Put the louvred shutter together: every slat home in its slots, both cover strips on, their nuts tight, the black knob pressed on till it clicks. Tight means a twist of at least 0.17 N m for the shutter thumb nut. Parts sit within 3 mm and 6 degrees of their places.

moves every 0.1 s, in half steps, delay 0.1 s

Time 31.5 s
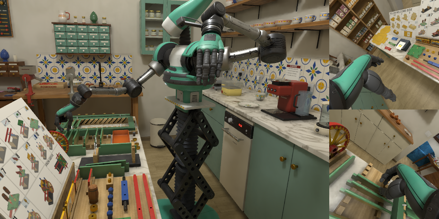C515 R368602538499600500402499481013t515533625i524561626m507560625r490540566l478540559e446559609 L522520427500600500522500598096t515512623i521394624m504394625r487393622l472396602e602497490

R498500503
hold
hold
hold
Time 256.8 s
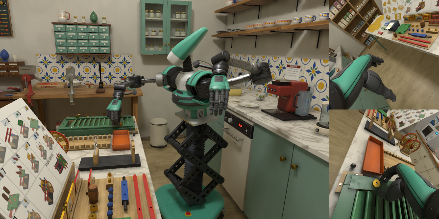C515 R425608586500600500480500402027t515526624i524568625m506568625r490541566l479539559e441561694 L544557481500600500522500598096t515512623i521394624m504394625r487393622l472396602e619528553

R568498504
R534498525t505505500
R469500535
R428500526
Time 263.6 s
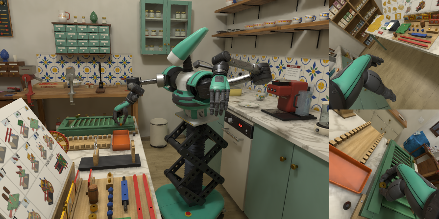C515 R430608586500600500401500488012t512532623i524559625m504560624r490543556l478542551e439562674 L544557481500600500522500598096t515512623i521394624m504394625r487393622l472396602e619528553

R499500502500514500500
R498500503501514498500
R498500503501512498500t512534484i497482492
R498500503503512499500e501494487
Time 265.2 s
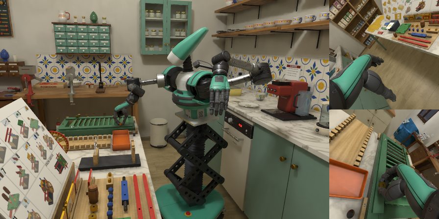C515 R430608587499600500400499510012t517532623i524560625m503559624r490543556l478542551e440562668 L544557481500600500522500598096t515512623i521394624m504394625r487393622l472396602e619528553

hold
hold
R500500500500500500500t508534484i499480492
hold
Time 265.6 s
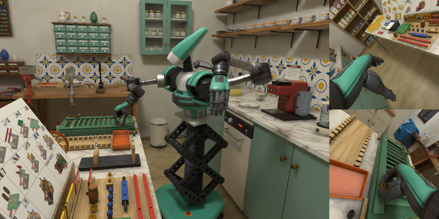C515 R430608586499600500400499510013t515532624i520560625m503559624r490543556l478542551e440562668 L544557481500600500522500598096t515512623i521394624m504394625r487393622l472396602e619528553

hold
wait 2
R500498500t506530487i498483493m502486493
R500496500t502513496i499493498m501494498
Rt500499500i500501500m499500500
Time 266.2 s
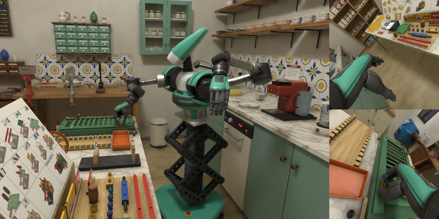C515 R430608586499600500400499509013t515532624i522560625m504559624r490543556l478542551e440562668 L544557481500600500522500598096t515512623i521394624m504394625r487393622l472396602e619528553

R500492500t500499500m499501500
R500478500t501499500i499502500m500502500
R500460500t501499500i499502500m500502500e497468498
R502446501t500496500i500504500m500504500e496442500
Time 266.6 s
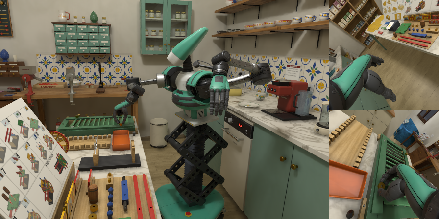C515 R430605586499600500400499510017t515530624i522562626m503561625r490543556l478542551e440562668 L544557481500600500522500598096t515512623i521394624m504394625r487393622l472396602e619528553

R502438501t500493500i501507500m501508500r500498504l500500503e497426501
R500438500i501506500m502507500r500499504l501498505e501428498
R500446500i501504500m503505500r500498507l501496504e503440499
R500466500i501502500l501498504e503464499
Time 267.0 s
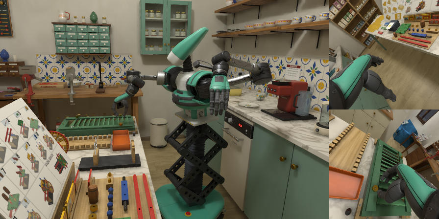C515 R430594586499600499400499510030t515523624i523569626m504569625r490541560l478541555e440549668 L544557481500600500522500598096t515512623i521394624m504394625r487393622l472396602e619528553

Rt500500501r500499505l500500502
Rr500500502l500500502
Rr500500502l500500502
Rm500501500
hold
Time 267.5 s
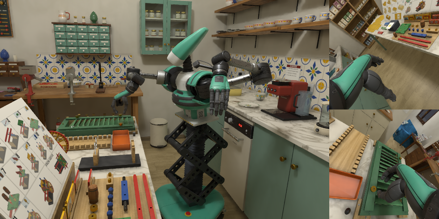C515 R430591586499600499400499510032t515523625i524570626m506570625r490540565l478539558e440544668 L544557481500600500522500598096t515512623i521394624m504394625r487393622l472396602e619528553

B500500501
B505500508
B513500522
B522500538
B530500552
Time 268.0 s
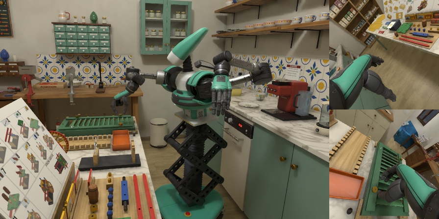C515 R430590583499600499400499507032t515523625i524570626m506571625r490540566l478539559e437544665 L547557481499600500519501598096t515512623i521394624m504394625r487393622l472396602e619528554

B537500563
B540501570
B541501572
B539501569
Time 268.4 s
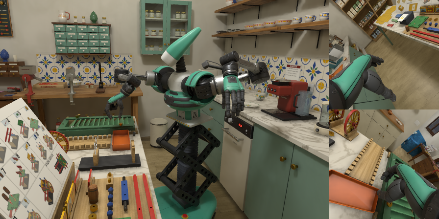C515 R427591559500600499400499491032t515523625i524570626m506571625r490540566l478539559e421544641 L559557477500600500503500600096t515512623i521394624m504394625r487393622l472396602e619528561

B536500563
B529501552
B522500538
B512500520
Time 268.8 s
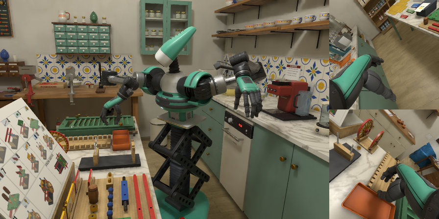C515 R429591533500600500404500474032t515523625i524570626m506571625r490540566l478539559e409544613 L573557475500600500485500599096t515512623i521394624m504394625r487393622l472396602e617528569

hold
hold
hold
hold
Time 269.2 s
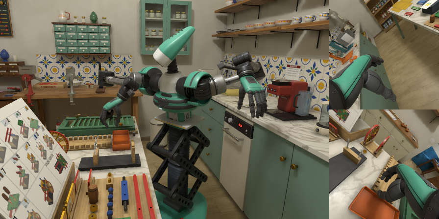C515 R430591528500600499405499470032t515523625i524570626m506571625r490540566l478539559e407544607 L576557475500600500482500598096t515512623i521394624m504394625r487393622l472396602e617528571

hold
hold
Rt499496500i499506501m500495498
Rt499484502i497518502m499483486
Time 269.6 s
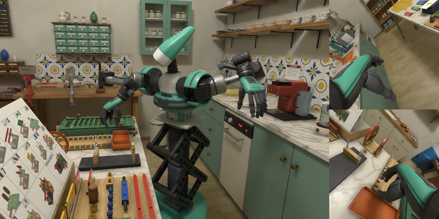C515 R430591528500600499405499470032t515523625i524570626m506571625r490540566l478539559e407544607 L576557475500600500482500598096t515512623i521394624m504394625r487393622l472396602e617528571

Rt500473500i496529500m499473465
Rt500470498i495528497m500480461
Rt500479497i494518496m501491466
Rm501498485
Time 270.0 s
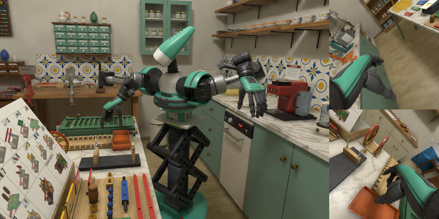C515 R430591528500600499405499470058t515499626i520598626m505545593r490540566l478539559e407544607 L576557475500600500482500598096t515512623i521394624m504394625r487393622l472396602e617528571

Rt500496499m501498493
Rm500500496
R498500499500498500500t501507501i500497501
R494502491502490504500t500511502i500491502
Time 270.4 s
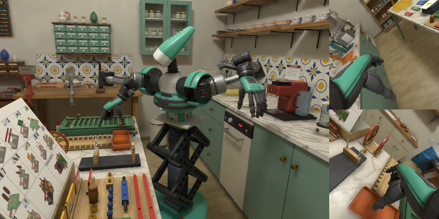C515 R430591528500600499405499470072t515488623i515606624m506543576r490540566l478539559e407544607 L576557475500600500482500598096t515512623i521394624m504394625r487393622l472396602e617528571

R486506480503482507500t500512501i500489502
R480510471504474509500t500512500i500488501
R476512467505468510500t500510500i500489500
R474512463507464511500t500511500i500490500
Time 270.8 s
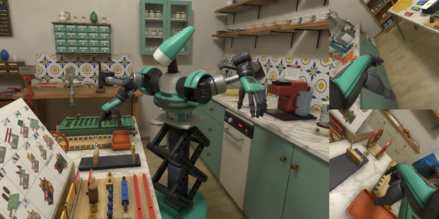C515 R427592525496600501408497460053t515501625i515594626m506544574r490540566l478539559e407544607 L576557475500600500482500598096t515512623i521394624m504394625r487393622l472396602e617528571

R475512461506462513500t500513500i500490500
R475514461504462512500t500511500i500490500
R474514463504464512500t500510500i500490500e499498502
R474514463504464512500t500508500i500489500e500498500
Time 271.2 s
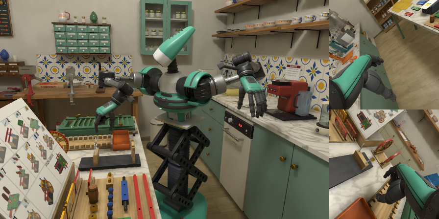C515 R422594517487599504422492438032t515516625i515581626m506544574r490540566l478539559e407545607 L576557475500600500482500598096t515512623i521394624m504394625r487393622l472396602e617528571

R474514463506462513500t501508498i501490498m500500499r500500499
R474514463506462513500t500499500i500497500m500500501r500500501
R474514463504462512500t500500499i500497500m500500501r500500501
R475516464504462512500t501512498i501487497m500500499r500500499l501500499
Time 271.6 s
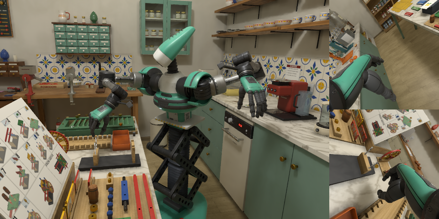C515 R416597510477597504441490420017t516524624i516569625m506543573r490540566l478539559e408545606 L576557475500600500482500598096t515512623i521394624m504394625r487393622l472396602e617528571

R474518463504462512500t500501500i500499500m500501500r500500499l501500500
R474518463504464512500i499503500m500500501r500500499e504504493
R474520463504464512500m500500501r500500501l500500501
R474520463504462512500
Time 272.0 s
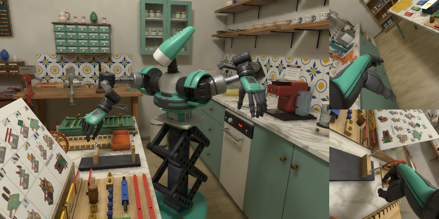C515 R410601502468595501464489407014t515526624i516567625m506544574r490540565l479539559e408547606 L576557475500600500482500598096t515512623i521394624m504394625r487393622l472396602e617528571

R474522463504462512500
R474522463504462512500
R474522463507462511500
R474524463507462511500
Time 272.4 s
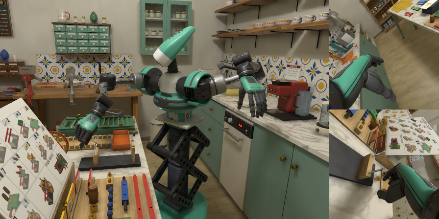C515 R405605494460592496490491401019t515523624i515570625m506544574r490540566l479539560e409549603 L576557475500600500482500598096t515512623i521394624m504394625r487393622l472396602e617528571

R475522464504464512500
R474522466504464512500
R476518467505466510500
R479514473504472509500
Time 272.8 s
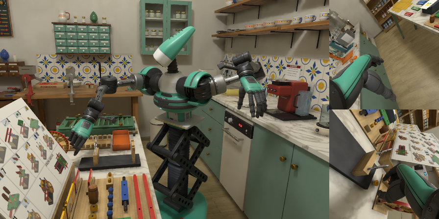C515 R399610487455589490516497401019t515523624i515570625m506544574r490540566l479539560e413553599 L576557475500600500482500598096t515512623i521394624m504394625r487393622l472396602e617528571

R485510482500480507500
R492504490
hold
R500500500500500500500
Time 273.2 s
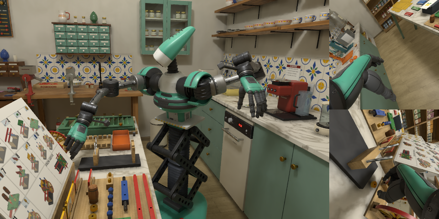C515 R396612483452587485530500405019t515523624i515570625m506544574r490540566l479539560e416557595 L576557475500600500482500598096t515512623i521394624m504394625r487393622l472396602e617528571

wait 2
R502500501
R502510501500494500500
R500520500500490500500
R499528502500488500500e500512500
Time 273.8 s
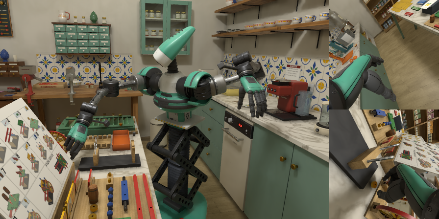C515 R396613483453587484532500405019t515523624i515570625m506544574r490540566l479539560e416557595 L576557475500600500482500598096t515512623i521394624m504394625r487393622l472396602e617528571

R499526502500490500500
R499526502
R502524501500496500500t500503500i500498500
R503514499t500505500i500496500
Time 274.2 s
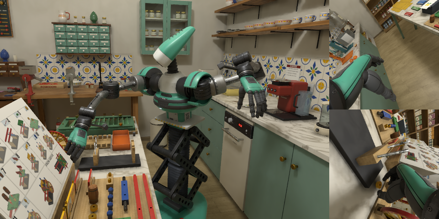C515 R396618483454587481538500407019t515523624i515570625m506544574r490540566l479539560e417560595 L576557475500600500482500598096t515512623i521394624m504394625r487393622l472396602e617528571

R500506500
Rt500504500i500496500
Rt500503500i500496500
Rt500503500i500496500
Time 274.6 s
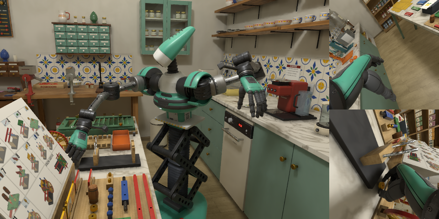C515 R396620483454587481539500408012t515528624i515566625m506543574r490540566l479539560e417561595 L576557475500600500482500598096t515512623i521394624m504394625r487393622l472396602e617528571

Rt500504500i500496500
Rt500502499i500497499
R500496500t500509497i501491497m500500498r500500497l500500498
R500476500t501515495i502485495m500500497
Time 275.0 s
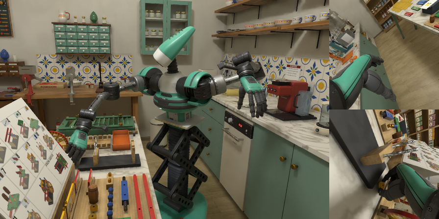C515 R396620483454587481539500408009t515530624i515564626m506543574r490540566l479539560e417561595 L576557475500600500482500598096t515512623i521394624m504394625r487393622l472396602e617528571

R500450500t501516495i502485495m500500497r500500497l501500497
R499420502i502485495m500500497r500500497
R502402501m500500497r500500497l501501498
R497392505500502500500m500500497r500500497l501500498e490446508
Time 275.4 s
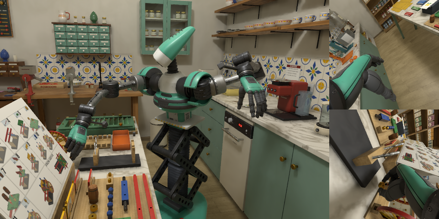C515 R396612483454586481539500408008t515531624i515563625m506544571r490540563l479539557e415557596 L576557475500600500482500598096t515512623i521394624m504394625r487393622l472396602e617528571

R494392510500504500500m500500497r500500497l500500498e491444511
R486394519500506500500e487444518
R479400531501510498500i503485495m500500497r500501497l500500498
R464416548501516498500
